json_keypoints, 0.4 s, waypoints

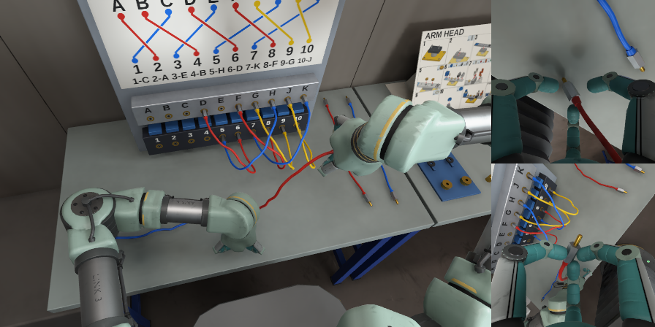R 403 -204 1209, 49 -14 -86, -87 0 -50, 14, tips 0 -17 133, 12 7 132, -12 7 132. L 393 -4 871, 12 -6 -99, 96 -24 14, 42, tips 0 29 133, 25 -15 132, -25 -14 133. Base. Camera 94 76 1698, 55 -16 -82, -23 -97 3
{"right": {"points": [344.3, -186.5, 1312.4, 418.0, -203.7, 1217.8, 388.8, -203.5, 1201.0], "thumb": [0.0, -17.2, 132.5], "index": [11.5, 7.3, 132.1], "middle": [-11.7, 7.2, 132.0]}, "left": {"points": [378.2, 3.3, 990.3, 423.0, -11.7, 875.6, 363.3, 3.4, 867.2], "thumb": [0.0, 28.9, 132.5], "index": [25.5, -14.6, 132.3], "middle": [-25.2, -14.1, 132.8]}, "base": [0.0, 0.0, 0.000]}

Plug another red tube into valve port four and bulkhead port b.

{"right": {"points": [344.5, -186.5, 1312.4, 412.3, -203.7, 1214.5, 394.7, -203.7, 1204.4], "thumb": [0.0, -11.1, 129.2], "index": [9.5, 1.5, 129.7], "middle": [-9.8, 2.3, 129.6]}, "left": {"points": [378.7, 3.8, 990.0, 413.8, -8.8, 874.0, 373.4, 1.4, 868.3], "thumb": [0.0, 15.9, 132.5], "index": [15.5, -8.7, 132.3], "middle": [-14.2, -8.1, 132.8]}, "base": [0.0, 0.2, 0.000]}
